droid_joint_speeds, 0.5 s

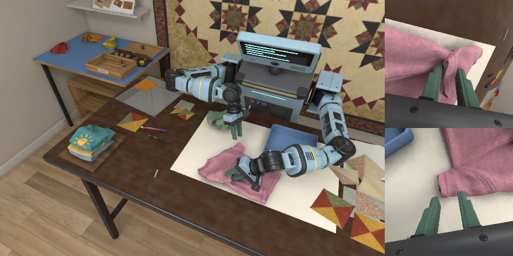R joints 131 38 -85 129 -91 76 21, 416 -63 67, 23 30 -93, 94 -32 12, 29. L joints 112 22 -74 74 -76 61 54, 630 -12 39, 10 -70 -70, 10 -70 71, 23. Torso joints 349. Base. Camera 1265 152 900, -65 -35 -68, -46 89 -1

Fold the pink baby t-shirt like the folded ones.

[0.00, 0.00, 0.00, 0.00, 0.00, 0.00, 0.00, 0.74, -0.01, -0.01, 0.00, 0.00, -0.01, -0.01, 0.00, 0.88, 0.000, 0.000, 0.000, 0.000]
